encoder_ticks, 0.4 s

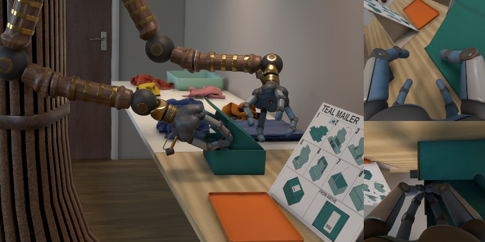R joints 1 -27 -7 107 16 -15 -65, 570 -137 913, 90 18 -40, 14 74 66, 3, tips 0 -11 177, 12 0 177, 1 12 178, -10 0 178. L joints -2 24 -3 67 50 -87 23, 709 -13 933, -1 -76 -65, -94 -22 26, 110, tips 0 64 179, 65 0 178, 0 -65 179, -65 0 179. Torso joints 575. Base. Camera 615 -1854 1323, -10 97 -20, 99 11 3
2059,1744,1965,3269,2226,1874,1313,3,0,-11,177,12,0,177,1,12,178,-10,0,178,2031,2316,2009,2808,2622,1057,2309,110,0,64,179,65,0,178,0,-65,179,-65,0,179,575,0,0,2048

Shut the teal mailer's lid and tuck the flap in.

2060,1746,1965,3268,2226,1871,1314,0,2,10,162,-13,-9,160,-11,-16,157,18,6,158,2018,2289,2006,2834,2618,1089,2303,110,0,64,179,65,0,178,0,-65,179,-65,0,179,575,0,0,2048
